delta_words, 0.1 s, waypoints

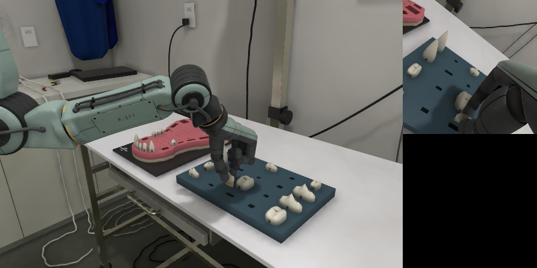R 59 364 645, 1 100 0, 76 0 65, 0, tips 19 41 149, 22 67 151, 8 53 82, -13 49 73. Camera 1209, -1 38 93, 100 3 0

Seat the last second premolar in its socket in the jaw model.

R left 12 up 33 away 26 ccw 7 close 1t501507498i501493498m500500497r500501497
